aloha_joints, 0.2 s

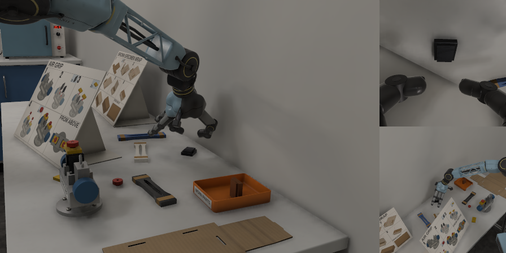R joints -3 74 60 75 -49 37 -113, 749 593 67, 4 53 -85, -99 14 5, 44, tips 0 -35 157, 30 122 159, 0 33 160, -30 122 159. Torso joints 503. Base. Camera 955 -534 399, -18 95 -26, 98 19 2
[-0.046, 1.284, 1.052, 1.314, -0.861, 0.652, -1.964, 0.29, 0.000, -0.035, 0.157, 0.030, 0.122, 0.159, 0.000, 0.033, 0.160, -0.030, 0.122, 0.159, 0.503, 0.000, 0.000, 0.000]

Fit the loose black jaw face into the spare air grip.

[-0.045, 1.298, 1.041, 1.322, -0.868, 0.633, -1.967, 0.29, 0.000, -0.035, 0.158, 0.030, 0.126, 0.155, 0.000, 0.032, 0.160, -0.030, 0.125, 0.156, 0.503, 0.000, 0.000, 0.000]
